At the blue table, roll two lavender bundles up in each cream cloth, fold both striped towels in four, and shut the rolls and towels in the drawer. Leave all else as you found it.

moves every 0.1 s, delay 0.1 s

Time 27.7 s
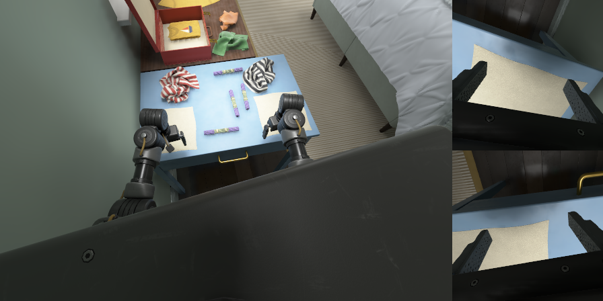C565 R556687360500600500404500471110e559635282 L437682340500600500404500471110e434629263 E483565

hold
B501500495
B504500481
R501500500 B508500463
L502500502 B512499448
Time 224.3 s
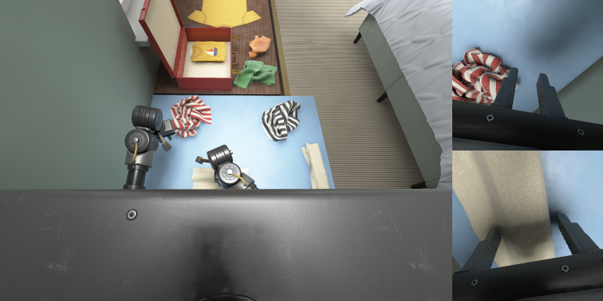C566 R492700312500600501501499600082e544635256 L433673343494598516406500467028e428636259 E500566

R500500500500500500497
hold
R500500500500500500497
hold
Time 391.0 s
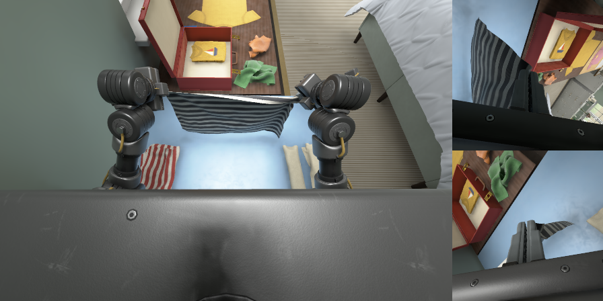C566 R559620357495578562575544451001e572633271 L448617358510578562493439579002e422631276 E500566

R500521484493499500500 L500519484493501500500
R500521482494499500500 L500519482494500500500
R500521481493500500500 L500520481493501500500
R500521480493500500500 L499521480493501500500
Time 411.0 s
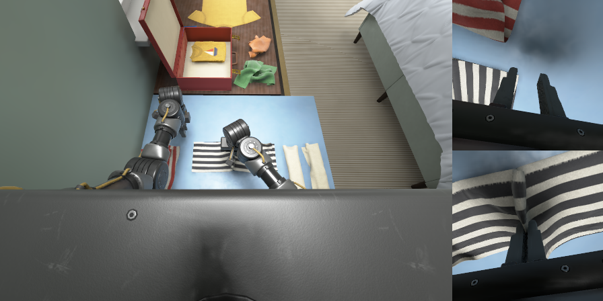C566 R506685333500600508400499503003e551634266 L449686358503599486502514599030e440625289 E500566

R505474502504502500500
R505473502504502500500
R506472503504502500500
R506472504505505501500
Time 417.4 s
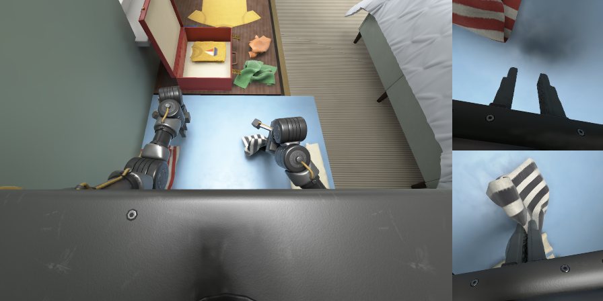C566 R539663334495595531521471593003e578635257 L449686358503599486502514599030e440625289 E500566

R497520480498496499500
R497520479498496499500
R498520479498495499500
R498520479498495499500
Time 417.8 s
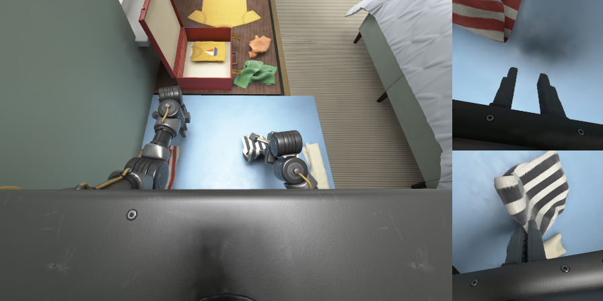C566 R538671326495596528515473595003e579636249 L449686358503599486502514599030e440625289 E500566

R497520480498496499500
R497519480498496499500
R497519480499496499500
R498518481499496499500
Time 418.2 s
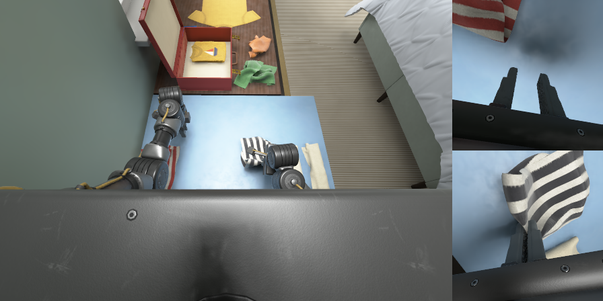C566 R536679317495597525509476597003e577637240 L449686358503599486502514599030e440625289 E500566

R499516482
R499515482500499499500
R499515483500499499500
R499514484500498500500
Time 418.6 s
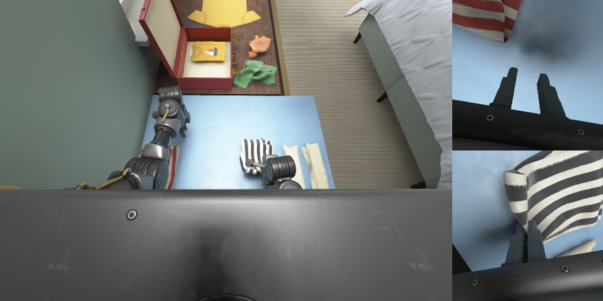C566 R536686310495597525506476597003e578636233 L449686358503599486502514599030e440625289 E500566

R498514483500498500500
R498514482
R499515482500499499500
R499515483500499500500
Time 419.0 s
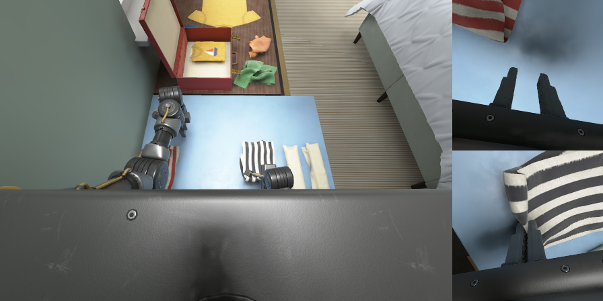C566 R535693302495597525503476597003e579635225 L449686358503599486502514599030e440625289 E500566

R499514484500498500500
R499508490
R500503496
hold
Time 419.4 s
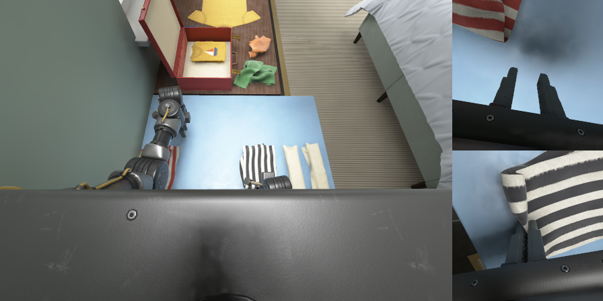C566 R535696298495597525501475597003e577634220 L449686358503599486502514599030e440625290 E500566

hold
hold
hold
hold
R499500501
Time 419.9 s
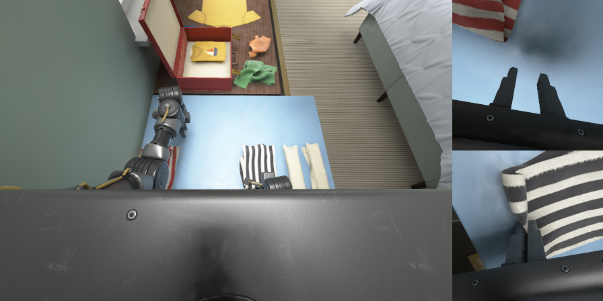C566 R535696298495597525502476597003e577634220 L449686358503599486502514599030e440625289 E500566

hold
hold
hold
R500500499500500500506
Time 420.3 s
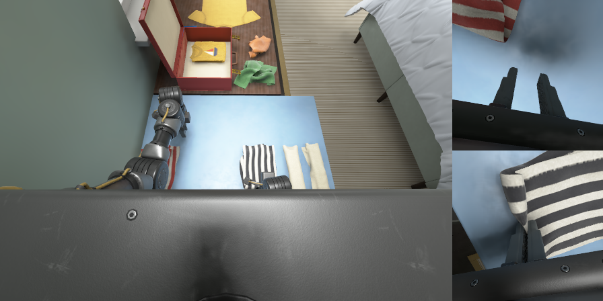C566 R535696298495597524502476597003e577634220 L449686358503599486502514599030e440625289 E500566

R500500498500500500516
hold
R500500499
R500497499
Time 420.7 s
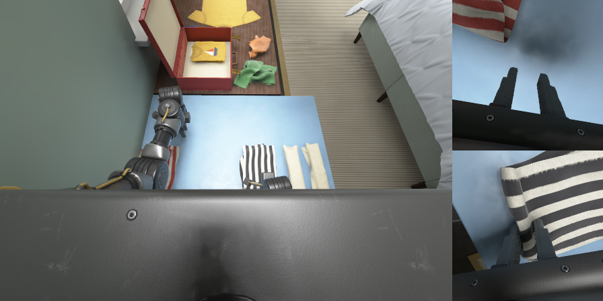C566 R535696298495597524502476597019e578634220 L449686358503599486502514599030e440625289 E500566

R500494499
R501490499
R502486499
R502483500
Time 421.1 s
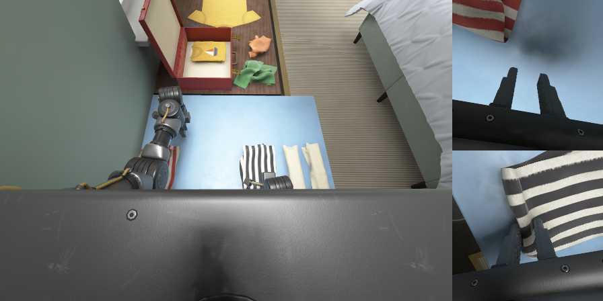C566 R535693297495597525502475597019e580634222 L449686358503599486502514599030e440625289 E500566

R502481499
R503480500
R506480501500499500506
R509482503499493498500
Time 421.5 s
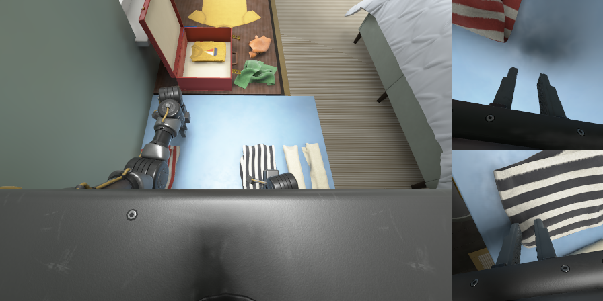C566 R537685297495597525501475597019e593632233 L449686358503599486502514599030e440625289 E500566

R512482504498487496512
R515482506497484495500
R517483508497484495506
R517483509497483495500
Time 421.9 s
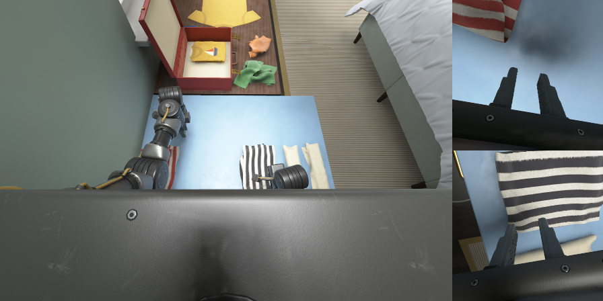C566 R543677300496598521480479596037e595632234 L449686358503599486502514599030e440625289 E500566

R518483509498483495506
R519483508498483495500
R519483508498483495507
R518484509497484495500
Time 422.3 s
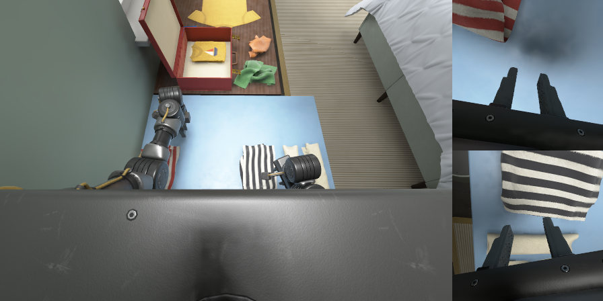C566 R550670303498599517456484588050e596631236 L449686358503599486502514599030e440625289 E500566

R517485509498485496500
R512490506498490497500
hold
R500499500
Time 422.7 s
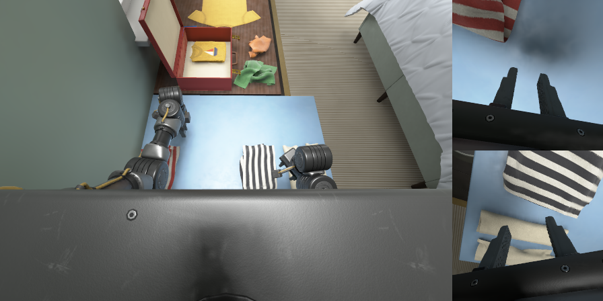C566 R555666305500599514443488581050e597631239 L449686358503599486502514599030e440625289 E500566

hold
hold
B497500500
B490500500
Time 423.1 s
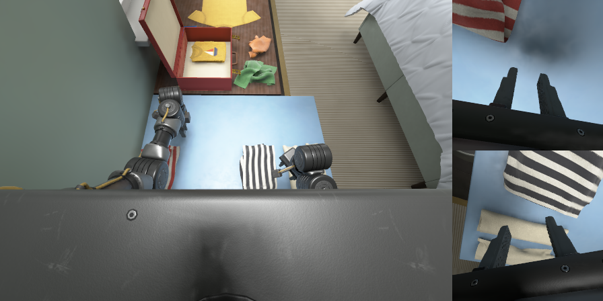C566 R555666305500599514443489582050e597631239 L449686358503599486502514599030e440625289 E500566

B478500500
R500499497 B466500500
B456500499
B447500499
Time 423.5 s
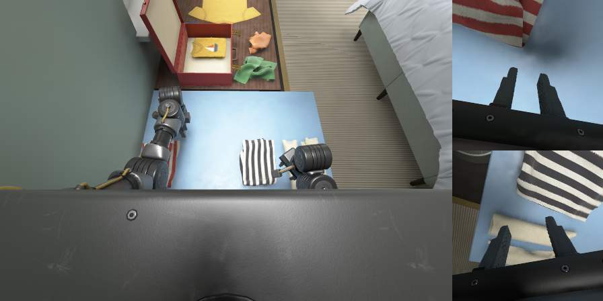C566 R555666305500599513443489582050e597631241 L449686358503599486502514599030e440625290 E500566

B441500499
B435500500
B432500500
B433500500
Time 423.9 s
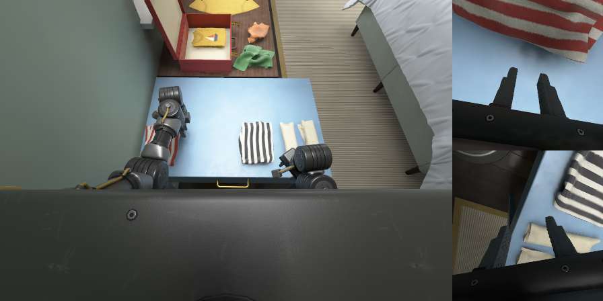C566 R555666305500599514443489582050e597631242 L449686358503599486502514599030e440625292 E500566

B434500500
B438500500
B443500500
B451500500
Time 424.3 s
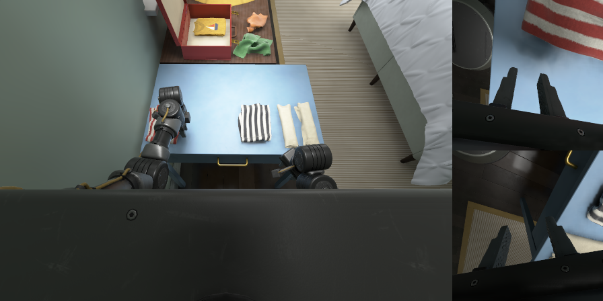C566 R555666306500599514443488582050e597631240 L449686359503599487502513599030e440625290 E500566

B460500500
B471500500
B483500500
hold
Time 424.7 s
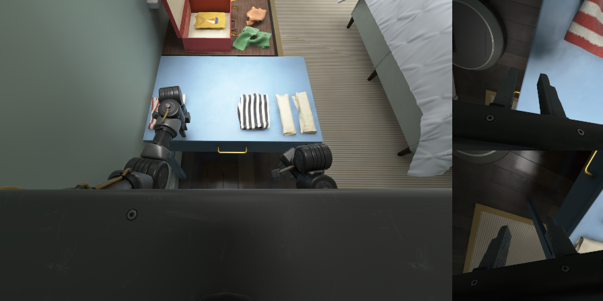C566 R555666306500599514443488582050e597631241 L449685359503599487502513599030e440625291 E500566

hold
hold
hold
hold
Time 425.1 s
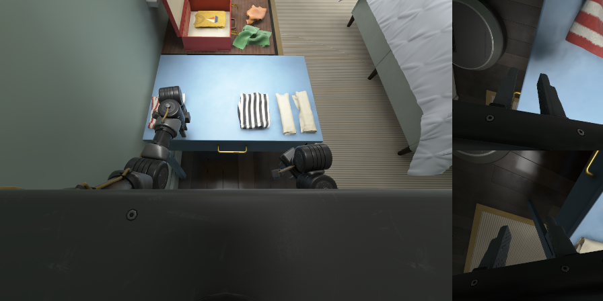C566 R555666305500599514443489582050e597631239 L449686358503599486502514599030e440625288 E500566

R499504511506503499497 L498490497503497500503
R498510526512506499500 L496483496506494499504
R497513533515506500500 L494480496507492499500
R495512531515506501500 L495480495507492499500
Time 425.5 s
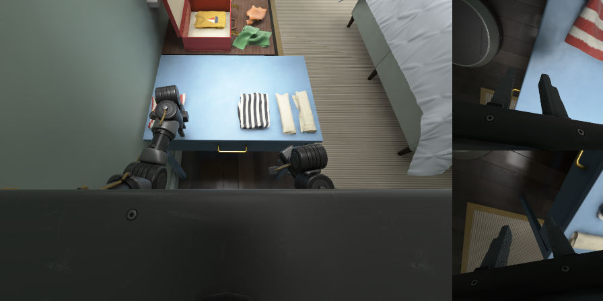C566 R554669312502597524447481583047e597631241 L448681358505600492496508600034e439627286 E500566

R493512529515505502500 L495479495507492499500
R491511527514504503496 L495480495507493498504
R489509525514504505500 L495480496507493499500
R487509524514504506500 L494480496507492499500
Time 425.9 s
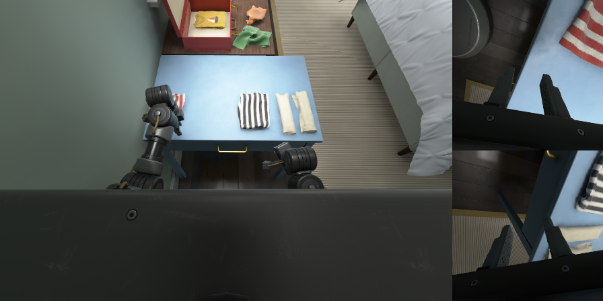C566 R551673324501591542454463581043e593633240 L446673356507600503486498599038e436630280 E500566

R486509521513503507500 L494480495507492499500
R485509519513503508497 L493479495507492499504
R483509517512502509500e467501482 L495479495508492499500
R481509515512501510500 L495479496507493499500
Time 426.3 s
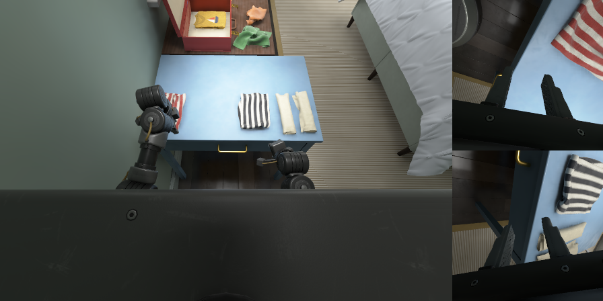C566 R546677333495581558462445574040e573636228 L444664354507599514474488596042e433632274 E500566

R480508513511500512500 L495480496507493499500
R478507510510500513497 L495479496507492498504
R476506507508500515500 L494480495507492498500
R475505504507499515500 L494479496507493499500e483501494
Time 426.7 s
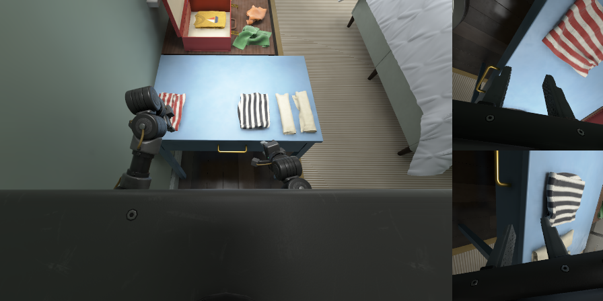C566 R537680338483570569473429565037e566636225 L441656352507597525464479591046e428634270 E500566

R474505502507499516500 L494479496507493499500e480500495
R474505501506499517496 L494479496507492499504e481499495
R474504498505498518500 L494479496507492499500e482499494
R476502496504498517500 L494480496507493499500e483499495
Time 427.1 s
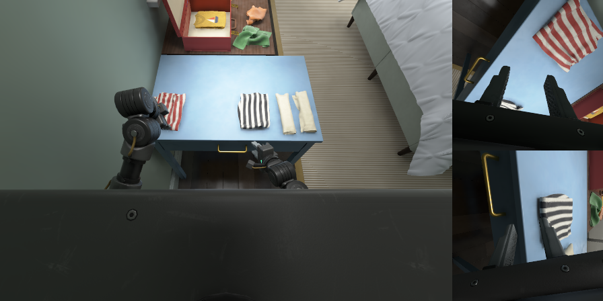C566 R525683338465556575493419558033e565636224 L438646350504593537453469583050e419634267 E500566

R485501496503499511500 L497488497505496499500
R494500498501499505500 L499495499
hold
hold
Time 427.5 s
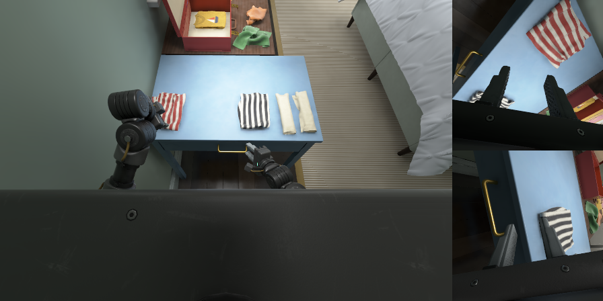C566 R521683337458551575500417556033e565636224 L437643350504591541449466579050e416634266 E500566

L500500500
R500500500
hold
L499501501
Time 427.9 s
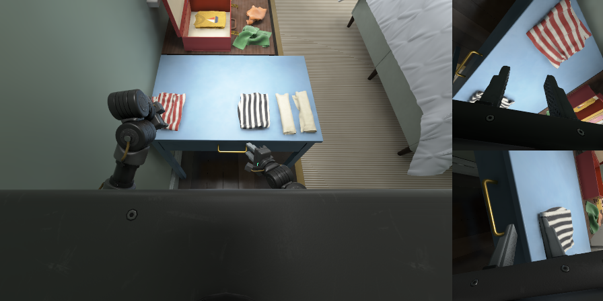C566 R521683337458551575500417556033e565636224 L437643349504591541449466579050e416634266 E500566

hold
L500500501
hold
hold
hold
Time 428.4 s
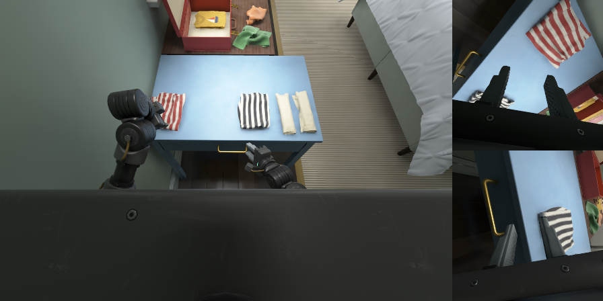C566 R521683337458551575500417556033e565636224 L437643350504591541449466579050e416634266 E500566

R500502500 L500502500
R500507500e499507500 L500507500e499506501
R500514500e499515499 L500514500e498514501
R500521500e499521499 L500521500e499521501
R500526500e500523501 L500526500e502523498
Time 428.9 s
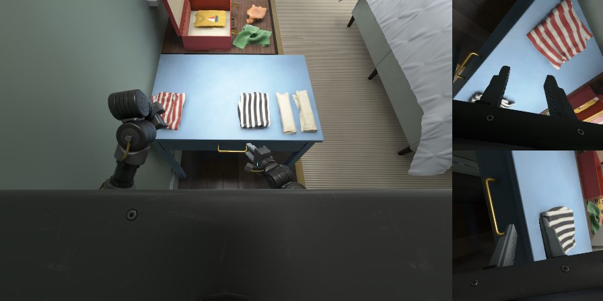C566 R521683337458551575500417556033e565637224 L437643350504591541449466579050e416635266 E500566

R500527500e500523501 L500527500e502523497
R500525500e500522501 L500525500e501523499
R500521500e500522500 L500522500e500522500
R500520500e500522500 L500521499e500522500
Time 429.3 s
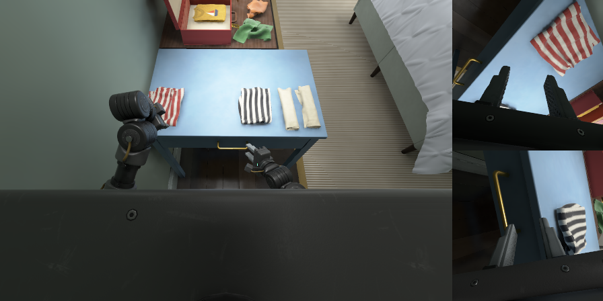C566 R521685337458551575500417556033e565636224 L437645350504591541450466579050e417634265 E500566

R500522500e500522500 L500522500e500522500
R500522500e500522500 L500521500e500522501
R500521500e500522500 L500521500e500522501
R500521500e500522500 L500521500e500522501
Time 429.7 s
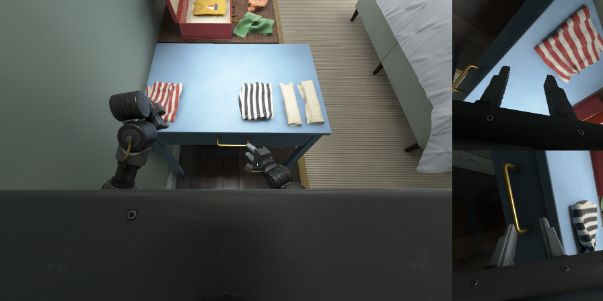C566 R521685337458551575500417556033e565636224 L437645350504591541449466579050e417634265 E500566

R500522500e500522500 L500522500e499522501
R500519500e500522499 L500519500e498521502
R500513500e500519498 L500513500e497518504
Re501510499 Le499509503
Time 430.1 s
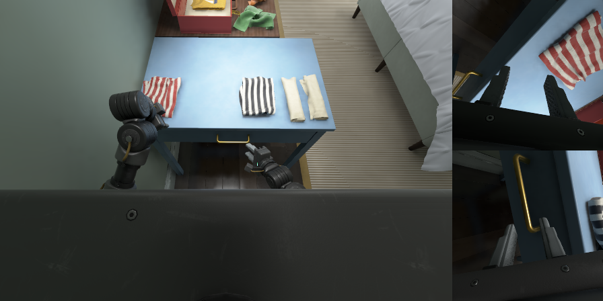C566 R521684338458551575500417556033e565636224 L437644350504591541449466579050e416634265 E500566

hold
hold
hold
hold
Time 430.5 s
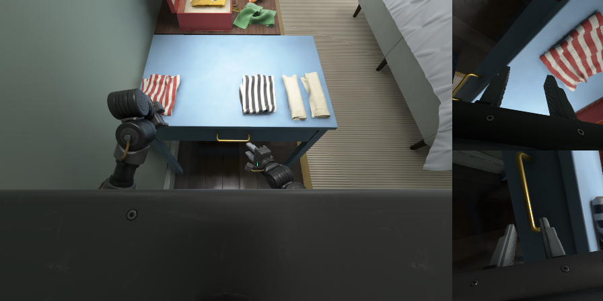C566 R521683337458551575500417556033e565636224 L437643350504591541449466579050e416633266 E500566

R496504506
R492507512
R489509516
R489509516
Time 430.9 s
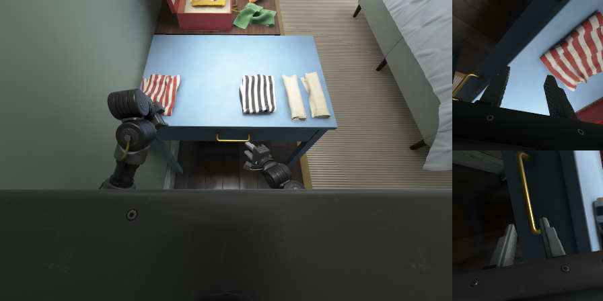C566 R519684341458551575500417556033e562637228 L437643350504591541449466579050e416633266 E500566

R489508516
R490508515
R491508514
R492508513
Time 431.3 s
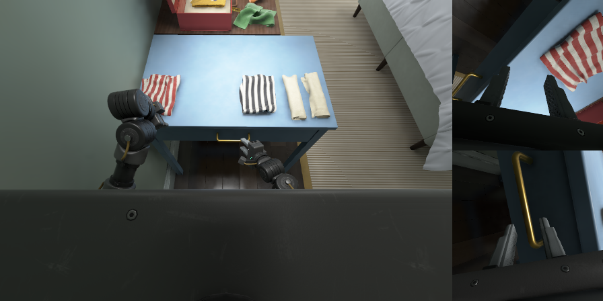C566 R515688346458551575500417556033e560638234 L437643350504591541449466579050e416633266 E500566

R494508511
R494508511
R493509511
R494507511
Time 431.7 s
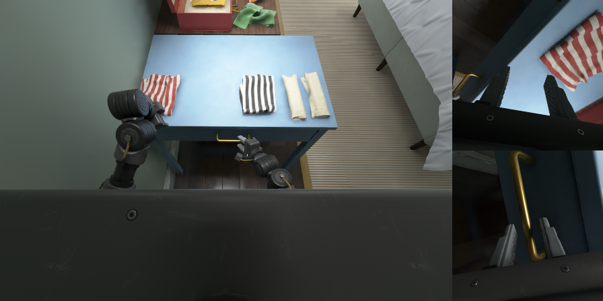C566 R512691352458551575500417556033e556638242 L437643350504591541449466579050e416633266 E500566

R496505507
hold
hold
R501500499500501500482
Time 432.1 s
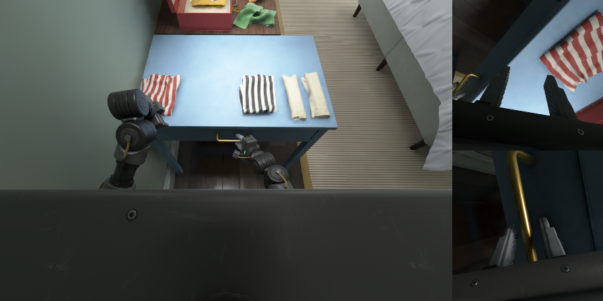C566 R510693354458551575500417556033e556638244 L437643350504591541449466579050e416633266 E500566

hold
R500500500500500500500
hold
hold
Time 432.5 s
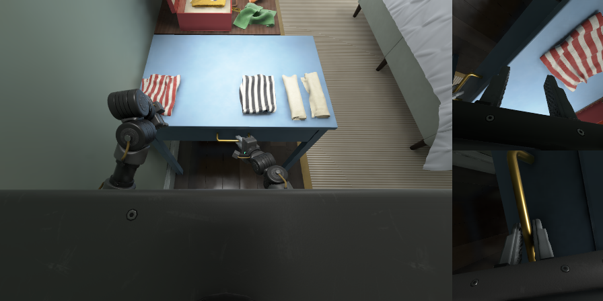C566 R511693354459551576500417556015e555638244 L437643350504591541449466579050e416633266 E500566

R500500500500500500484
hold
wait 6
R500501496
R500501493
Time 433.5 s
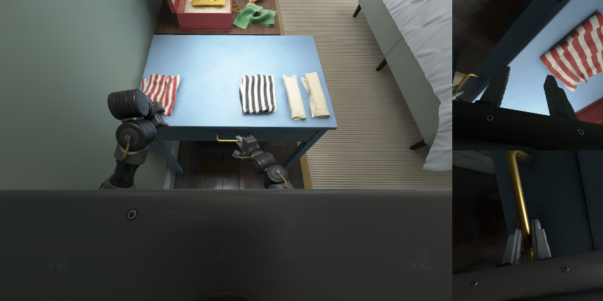C566 R510693355458551576500417556012e555638244 L437643350504591541449466579050e416633266 E500566

R500501488
R500501481
R500501475
R500501471
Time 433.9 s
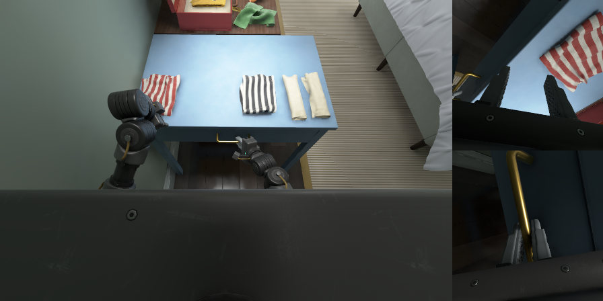C566 R510693351459550576500417555012e555638239 L437643349504591541449466580050e416633265 E500566

R500501468
R500501465
R500501464
R500501463
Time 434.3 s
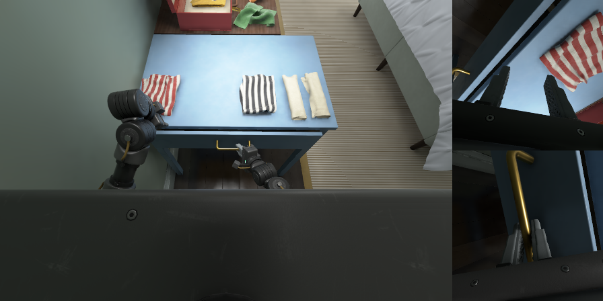C566 R510693342459550576500417555012e556637231 L437643350504591541449466580050e416633265 E500566

R500501462
R500501462e506494469
R500501462
R500501463
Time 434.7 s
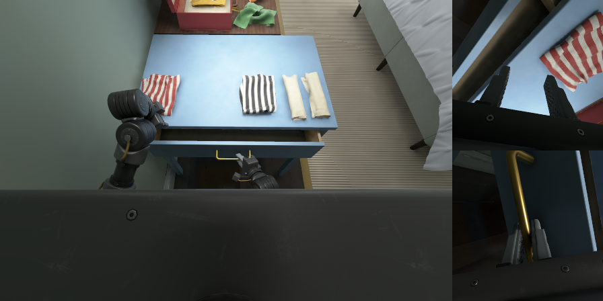C566 R510693328459550576500417555012e557635217 L437643350504591541449466579050e416633266 E500566

R500501463
R500501463
R500501462
R500501462
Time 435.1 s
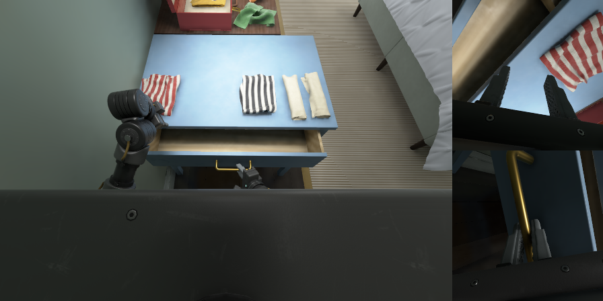C566 R510693316459550576500417555012e557631207 L437643350504591541449466579050e416633266 E500566

R500501463
R500501465
R500501467
R500501468
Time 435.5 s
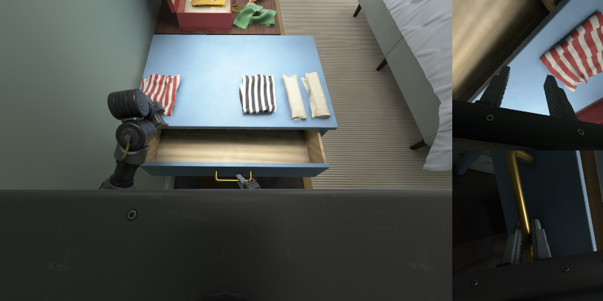C566 R510693305459550576500417555012e558628200 L437643350504591541449466579050e416633266 E500566

R501501472
R501501476
R501501483
hold
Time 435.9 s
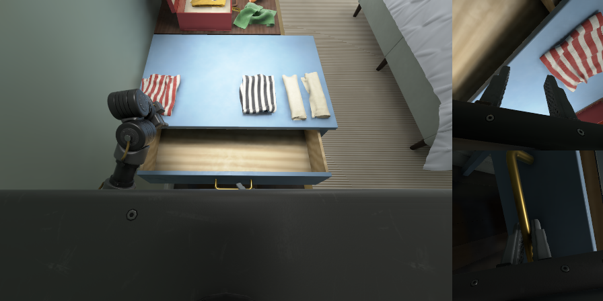C566 R510693296459550576500417555012e558624193 L437643350504591541449466579050e416633266 E500566

hold
hold
R501501489
R501501484
hold
